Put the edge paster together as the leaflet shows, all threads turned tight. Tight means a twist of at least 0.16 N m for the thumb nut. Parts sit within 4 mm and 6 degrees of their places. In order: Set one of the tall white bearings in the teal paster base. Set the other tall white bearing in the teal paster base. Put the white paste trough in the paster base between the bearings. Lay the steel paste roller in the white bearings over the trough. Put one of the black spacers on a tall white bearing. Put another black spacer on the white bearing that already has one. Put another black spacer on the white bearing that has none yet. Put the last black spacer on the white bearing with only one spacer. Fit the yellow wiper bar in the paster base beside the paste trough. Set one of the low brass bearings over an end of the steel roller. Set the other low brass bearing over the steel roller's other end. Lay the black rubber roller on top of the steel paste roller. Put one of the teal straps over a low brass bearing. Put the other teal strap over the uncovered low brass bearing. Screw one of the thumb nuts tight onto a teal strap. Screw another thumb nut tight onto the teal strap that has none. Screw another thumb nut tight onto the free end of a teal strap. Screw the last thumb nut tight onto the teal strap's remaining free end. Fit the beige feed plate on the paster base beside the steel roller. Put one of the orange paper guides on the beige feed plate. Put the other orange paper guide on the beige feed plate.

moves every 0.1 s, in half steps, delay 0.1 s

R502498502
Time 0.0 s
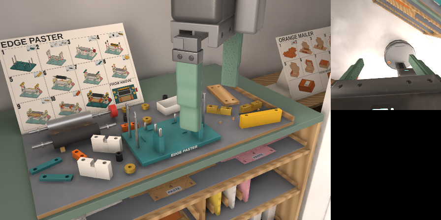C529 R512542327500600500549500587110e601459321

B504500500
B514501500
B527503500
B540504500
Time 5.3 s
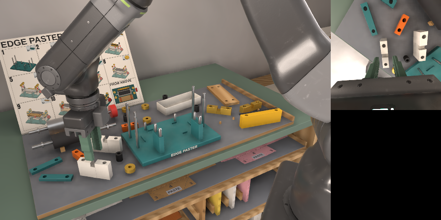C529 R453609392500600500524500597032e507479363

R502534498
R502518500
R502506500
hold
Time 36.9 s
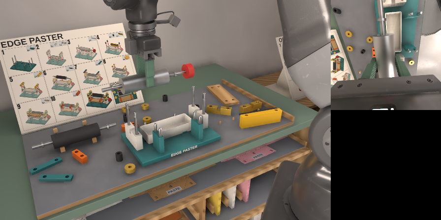C529 R486581435499600500547500412043e534468377

R549580489
R525590494
R510582498
R504560499
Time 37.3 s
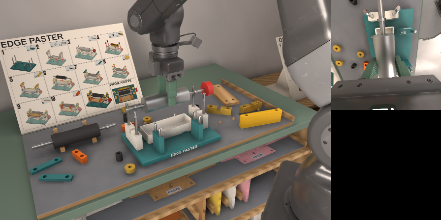C529 R497597433500600500547500412043e532470381

R502534498
R502512498
hold
hold
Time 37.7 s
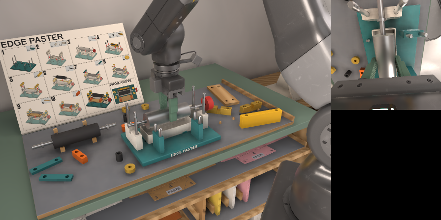C529 R498607433500600500547500412043e527474386

hold
R502502498
R502508498
R502510498
R502510498
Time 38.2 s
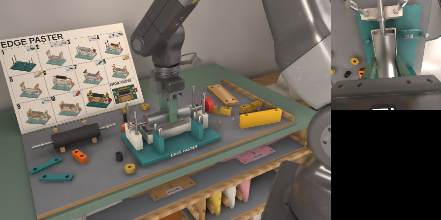C529 R498608433500600500547500412043e526474386

R502510498
R500510498
hold
R502498500
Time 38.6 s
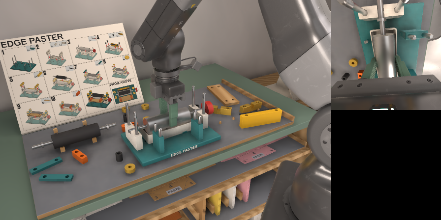C529 R498611433500600500547500412043e525476388

hold
hold
R502498498500500500510
R502498498500500500508
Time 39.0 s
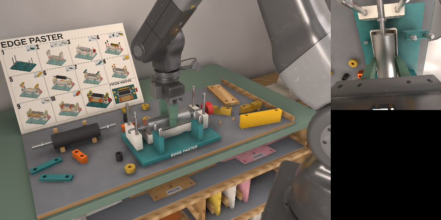C529 R498611433500600500547500412043e525476388

hold
hold
hold
hold
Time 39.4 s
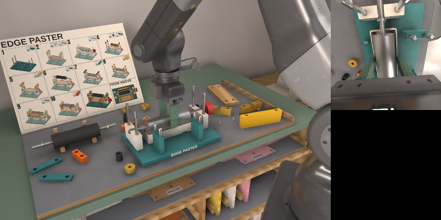C529 R498611433500600500547500412053e525476388

hold
hold
hold
R502484500
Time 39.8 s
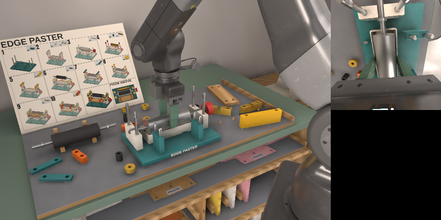C529 R498611433500600500547500412051e525476388

R502464502
R511434514500502500500
R523414532500506500481
R536412553500508500500
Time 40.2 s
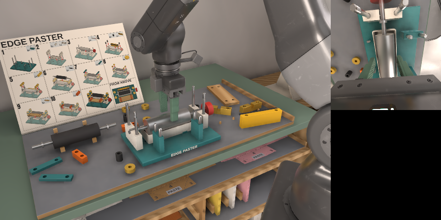C529 R498604434500600500546500411051e529472385

R546424570500510500500
R553444584500512500500
R559464591502512500500
R559494589502512500500
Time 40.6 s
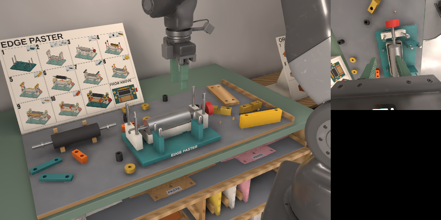C529 R506589446500600500541500409046e539469386

R554526580500510500500
R542562562500508498500
R530586545502506498500
R518590525502504500500
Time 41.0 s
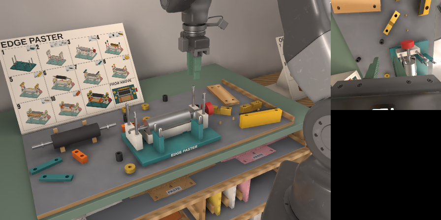C529 R518590465499600499533500406032e541474399

R508580510
R502558502
R502536498
R501516496
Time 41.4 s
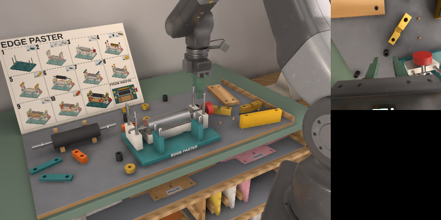C529 R521610470500600499531499405032e537483409

hold
hold
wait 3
R499496496
hold
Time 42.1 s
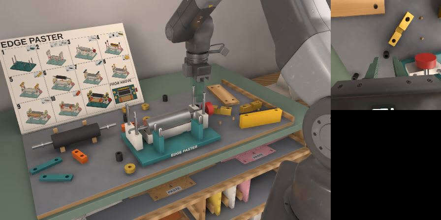C529 R521612470500600500531500405032e536484410

hold
hold
R502486498
R502476498
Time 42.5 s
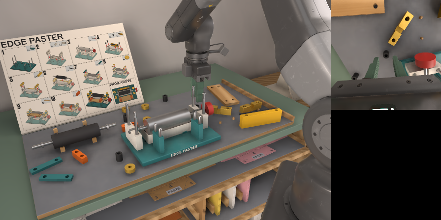C529 R521611470500600500531500405032e536484410

R501480496
R501494496
hold
hold
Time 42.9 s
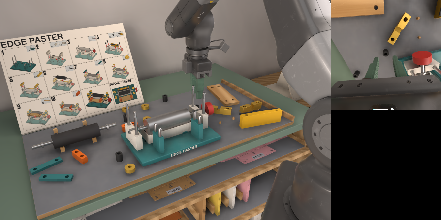C529 R521609470500600500531500405032e537482408

hold
R502512498
R502530498
R502546498
R502552498
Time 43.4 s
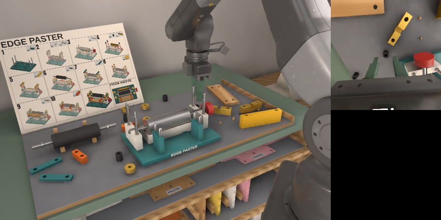C529 R521612470500600500531500405032e536484410

R501542496
R501524496
R500508498
hold
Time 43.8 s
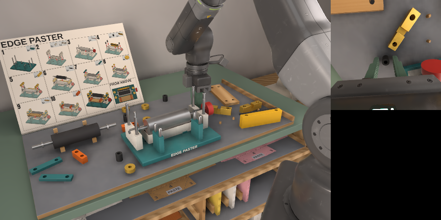C529 R521621470500600500531500405032e534489414

hold
R502498498500500500468
hold
hold
hold
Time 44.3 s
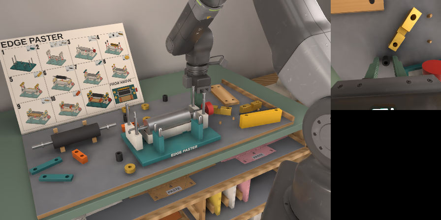C529 R521621470500600500531500405022e533489415

hold
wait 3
R502484498
R502466498
R501438496
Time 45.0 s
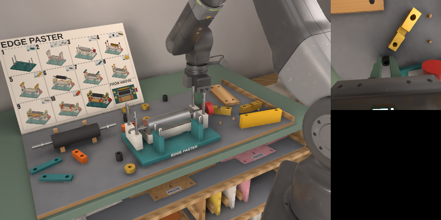C529 R521620470500600500531500405016e534488414

R499418494
R501402485
R502398473
R503404450
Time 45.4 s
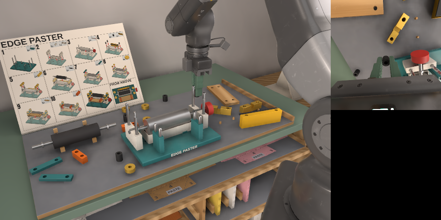C529 R521607469500600500531500405016e538480406

R503416430
R506434415
R506450408500502500500
R505468413
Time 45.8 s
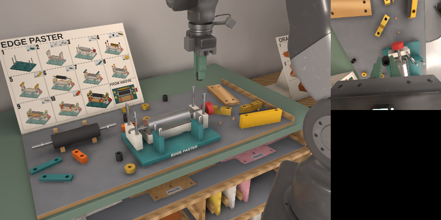C529 R522586455500600500531500405016e545468388

R504482427
R503494450
R501500469
R501502485
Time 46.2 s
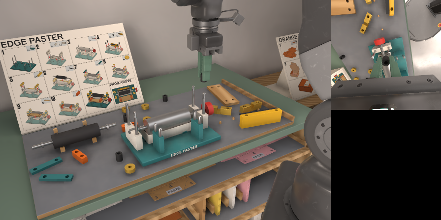C529 R523581441500600500530500405016e550462376

hold
hold
hold
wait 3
R500514498
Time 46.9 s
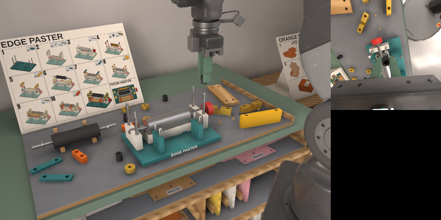C529 R523582439500600500530500405016e551462375

R502526498
R502528498
R500524498
R500518500
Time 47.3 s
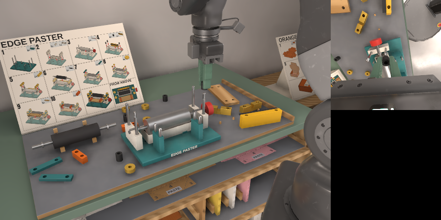C529 R523586438500600500530500405016e549463377

R500512500
R502510498
R502512498
R502516498
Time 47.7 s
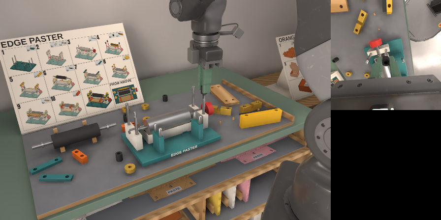C529 R523590439500600500530500405016e547464379

R500518498
R500512498
R500508498
R502504498
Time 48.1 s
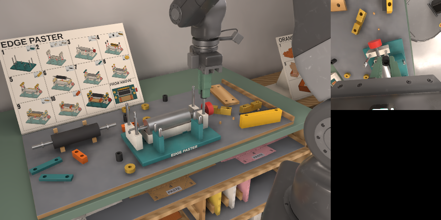C529 R523593439500600500530500405016e546465381

R502504498
R500504500
R500504500
hold
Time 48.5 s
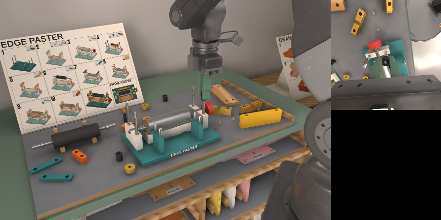C529 R523595439500600500530500405016e545466382

R502500498
hold
hold
R500510498
R500524498
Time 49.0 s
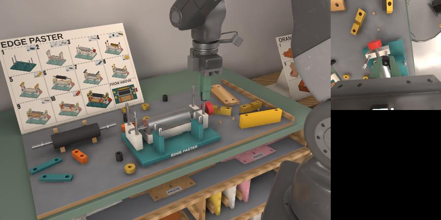C529 R523595439500600500530500405016e545466382

R502540498
R502548498
R502540498
R500524498
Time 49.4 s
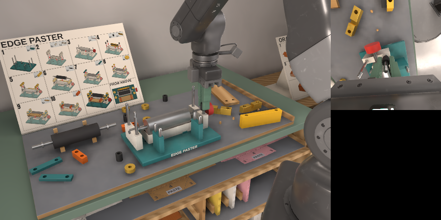C529 R523604438500600500530500405016e541469388

R500510498
hold
hold
R502498498500500500510
R502498498500500500508
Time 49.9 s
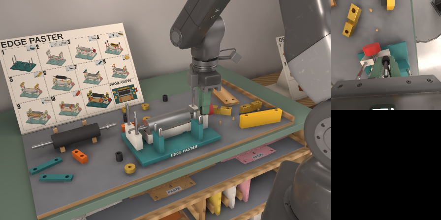C529 R523606439500600500530500405016e539470390

hold
hold
hold
hold
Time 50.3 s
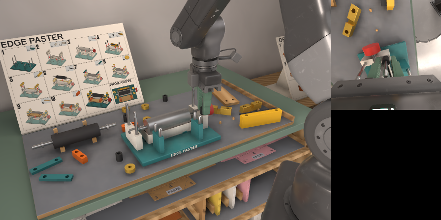C529 R523606438500600500530500405024e539470390

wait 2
R500484500
R500462500
R500432500
R498410502
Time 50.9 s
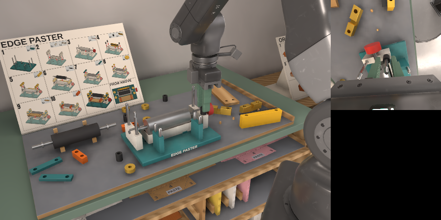C529 R523602439500600500530500405024e541469387

R490412519
R478430540500500500504
R464462569
R452490590500500500507
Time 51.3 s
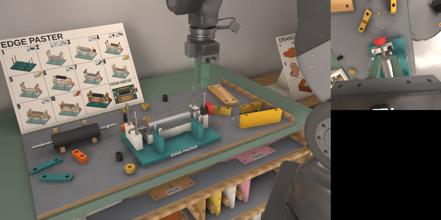C529 R521585443500600500530500405024e547464380

R446518600
R446534598
R449550593
R454560588
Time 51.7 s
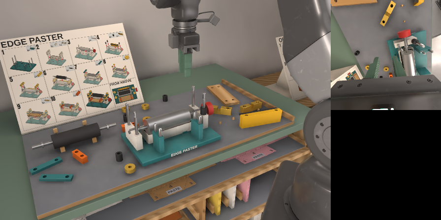C529 R510587464500600500530500405031e538473395

R457570583
R458574577
R464568567
R471558554
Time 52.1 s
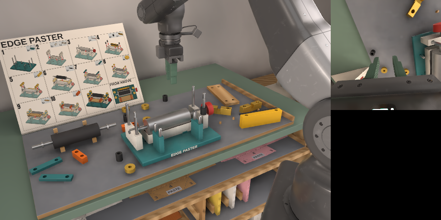C529 R500602482500600499530499405031e528490412

R481542535
R488526519
R495510507
hold
